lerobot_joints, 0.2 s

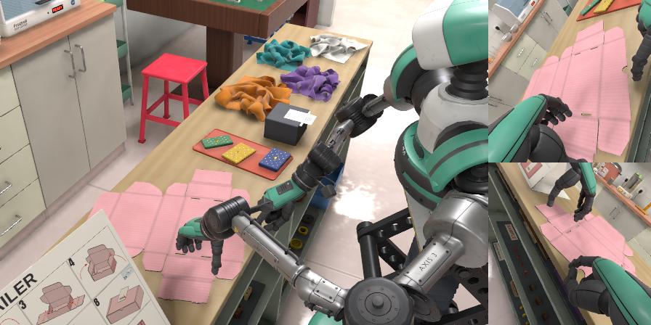R joints 34 35 -63 128 12 -80 59, 372 -5 16, -2 9 -100, 97 26 0, 0, tips 33 78 95, 28 110 121, 5 40 64, -10 38 59, -22 37 55. L joints 69 52 -75 100 72 -53 -6, 528 141 52, 1 10 -100, -62 78 7, 70, tips 15 -4 124, 21 -89 125, 4 -90 125, -12 -90 122, -27 -92 108. Torso joints 250. Base. Camera 410 885 873, 5 -80 -59, -99 -10 5
{"right_j1.pos": 33.8, "right_j2.pos": 35.5, "right_j3.pos": -63.3, "right_j4.pos": 128.2, "right_j5.pos": 12.2, "right_j6.pos": -80.3, "right_j7.pos": 59.2, "right_grip.pos": 0, "right_thumb_x.pos": 32.8, "right_thumb_y.pos": 78.3, "right_thumb_z.pos": 95.0, "right_index_x.pos": 28.5, "right_index_y.pos": 109.8, "right_index_z.pos": 121.1, "right_middle_x.pos": 5.4, "right_middle_y.pos": 40.3, "right_middle_z.pos": 63.8, "right_ring_x.pos": -10.0, "right_ring_y.pos": 37.7, "right_ring_z.pos": 58.9, "right_little_x.pos": -22.3, "right_little_y.pos": 37.5, "right_little_z.pos": 54.7, "left_j1.pos": 69.5, "left_j2.pos": 51.6, "left_j3.pos": -74.7, "left_j4.pos": 100.3, "left_j5.pos": 71.7, "left_j6.pos": -53.4, "left_j7.pos": -5.5, "left_grip.pos": 73, "left_thumb_x.pos": 15.2, "left_thumb_y.pos": -4.4, "left_thumb_z.pos": 124.3, "left_index_x.pos": 21.5, "left_index_y.pos": -89.2, "left_index_z.pos": 125.2, "left_middle_x.pos": 4.1, "left_middle_y.pos": -89.8, "left_middle_z.pos": 125.3, "left_ring_x.pos": -12.4, "left_ring_y.pos": -90.0, "left_ring_z.pos": 121.6, "left_little_x.pos": -27.3, "left_little_y.pos": -91.8, "left_little_z.pos": 108.3, "t1.pos": 250.4, "forward.pos": 0.0, "left.pos": 0.0, "turn_left.pos": 0.0}

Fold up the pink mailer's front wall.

{"right_j1.pos": 33.8, "right_j2.pos": 35.7, "right_j3.pos": -63.2, "right_j4.pos": 128.3, "right_j5.pos": 12.6, "right_j6.pos": -79.9, "right_j7.pos": 59.3, "right_grip.pos": 0, "right_thumb_x.pos": 33.3, "right_thumb_y.pos": 77.7, "right_thumb_z.pos": 95.4, "right_index_x.pos": 28.4, "right_index_y.pos": 109.7, "right_index_z.pos": 121.1, "right_middle_x.pos": 5.4, "right_middle_y.pos": 40.7, "right_middle_z.pos": 64.3, "right_ring_x.pos": -10.0, "right_ring_y.pos": 37.6, "right_ring_z.pos": 58.1, "right_little_x.pos": -21.4, "right_little_y.pos": 37.3, "right_little_z.pos": 55.2, "left_j1.pos": 70.0, "left_j2.pos": 44.0, "left_j3.pos": -74.2, "left_j4.pos": 90.5, "left_j5.pos": 79.6, "left_j6.pos": -53.4, "left_j7.pos": -19.9, "left_grip.pos": 72, "left_thumb_x.pos": 15.5, "left_thumb_y.pos": -4.3, "left_thumb_z.pos": 124.2, "left_index_x.pos": 21.4, "left_index_y.pos": -89.4, "left_index_z.pos": 125.2, "left_middle_x.pos": 4.1, "left_middle_y.pos": -89.6, "left_middle_z.pos": 125.3, "left_ring_x.pos": -12.4, "left_ring_y.pos": -89.9, "left_ring_z.pos": 121.6, "left_little_x.pos": -27.3, "left_little_y.pos": -91.9, "left_little_z.pos": 108.5, "t1.pos": 249.7, "forward.pos": -0.1, "left.pos": 0.0, "turn_left.pos": 0.0}
